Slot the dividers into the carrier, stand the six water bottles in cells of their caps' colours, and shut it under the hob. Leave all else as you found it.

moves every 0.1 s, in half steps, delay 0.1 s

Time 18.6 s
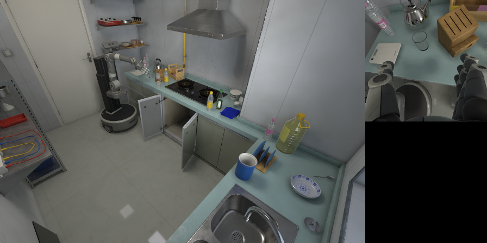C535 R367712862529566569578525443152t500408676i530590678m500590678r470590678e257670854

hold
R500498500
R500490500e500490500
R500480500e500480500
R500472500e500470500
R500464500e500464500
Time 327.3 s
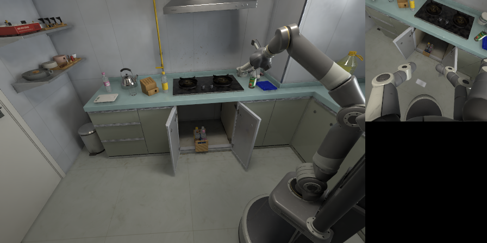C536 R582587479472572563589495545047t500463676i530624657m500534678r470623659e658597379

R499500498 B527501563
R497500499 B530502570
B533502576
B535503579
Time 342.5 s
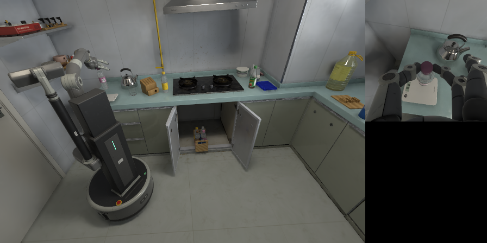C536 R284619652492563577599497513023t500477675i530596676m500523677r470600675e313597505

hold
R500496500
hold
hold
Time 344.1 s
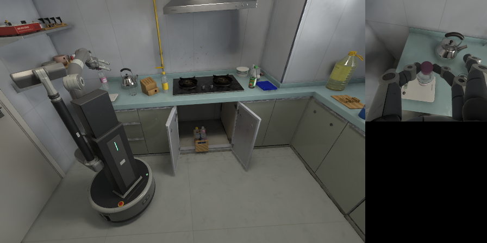C536 R289619649492563577599497513023t500477675i530596676m500523677r470600675e318597502

B490500500
B490500500
B491500500
B491500501
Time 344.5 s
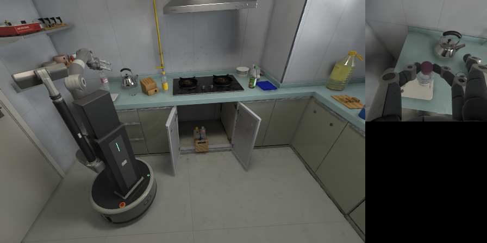C536 R293619647492563577599497513023t500477675i530596676m500523677r470600675e322597500

B492500501
B494500500
B495500500
B496500500
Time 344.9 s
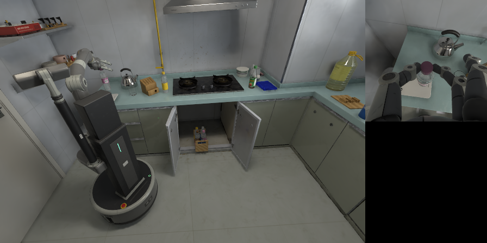C536 R295619645492563577599497513023t500477675i530596676m500523677r470600675e324597498

hold
B499500500
hold
B498500500
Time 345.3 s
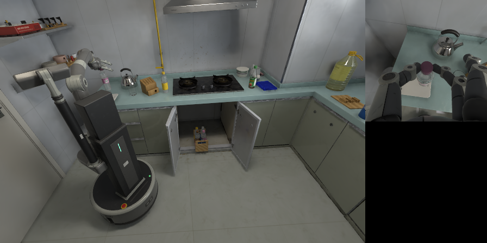C536 R296619645492563577599497513023t500477675i530596676m500523677r470600675e325597498

B496500500
B494500501
B493500501
B493500501
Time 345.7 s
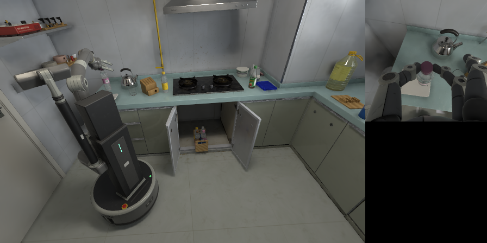C536 R298619643492563577599497514023t500477675i530596676m500523677r470600675e327597497

B492500500
B491500500
B490500500
B490500501
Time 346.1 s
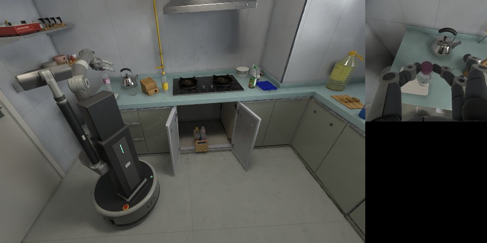C536 R301619641492563577599497514023t500477675i530596676m500523677r470600675e330597495

B490500501
B490500501
B491500500
B492500500
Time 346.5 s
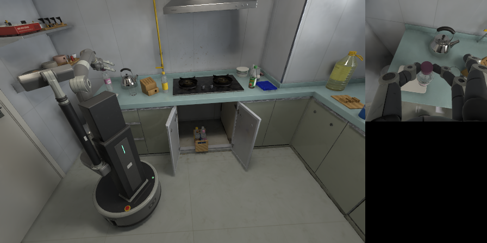C536 R304619639491563577599497514023t500477675i530596676m500523677r470600675e334597492

B493500500
B494500501
B495500500
B496500500
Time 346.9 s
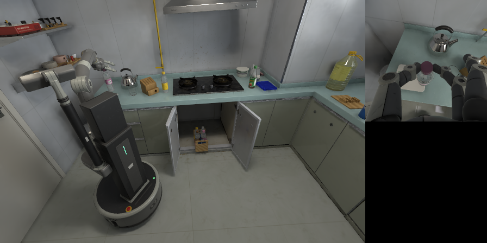C536 R306619638491563577599497514023t500477675i530596676m500523677r470600675e336597491

hold
hold
B499500500
B497500500
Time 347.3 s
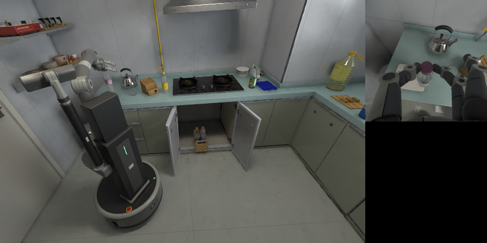C536 R307619637491563577599497514023t500477675i530596676m500523677r470600675e337597491

B495500500
B494500501
B493500501
B492500501
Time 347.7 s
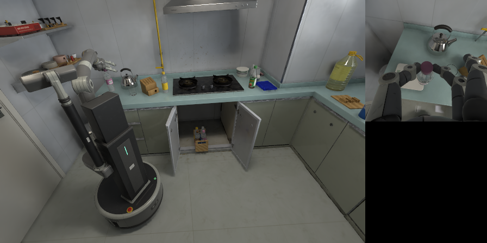C536 R309619636491563577599497514023t500477675i530596676m500523677r470600675e338597490

B491500500
B491500500
B490500500
B490500501
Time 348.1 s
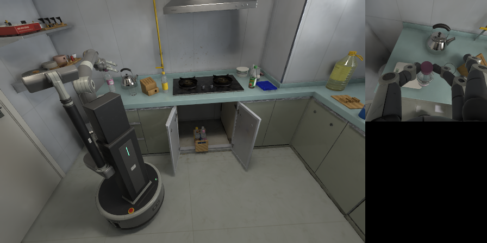C536 R312619634491563577599497514023t500477675i530596676m500523677r470600675e342597488

B490500501
B491500501
B492500500
B492500500
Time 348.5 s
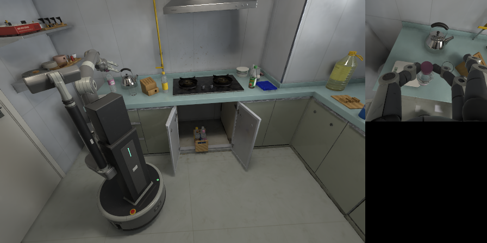C536 R316619632491563577599497514023t500477675i530596676m500523677r470600675e346597485

B493500500
B494500501
B496500500
B498500500
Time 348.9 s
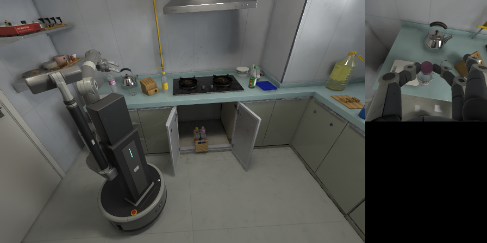C536 R318619630491563577599497515023t500477675i530596676m500523677r470600675e349597484

hold
B499500500
B497500500
B496500500
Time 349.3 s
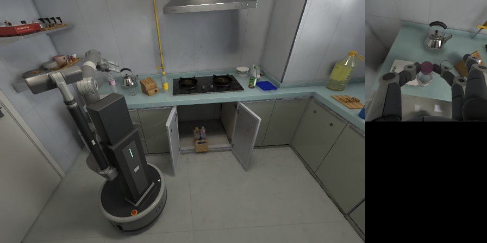C536 R318619630491563577599497515023t500477675i530596676m500523677r470600675e349597483

B495500501
B494500501
B492500500
B491500500
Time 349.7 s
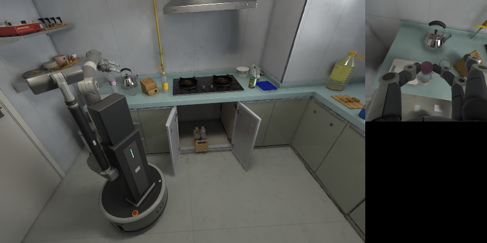C536 R321619628491563577599497515023t500477675i530596676m500523677r470600675e351597482

B491500501
B491500501
B490500500
B490500500
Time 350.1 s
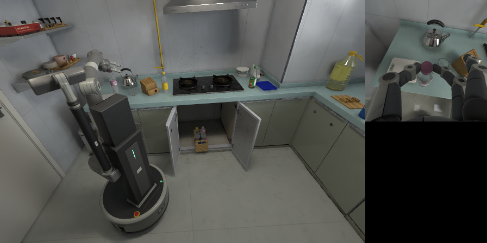C536 R324619626491563577599497515023t500477675i530596676m500523677r470600675e355597480

B490500501
B491500501
B492500501
B493500500
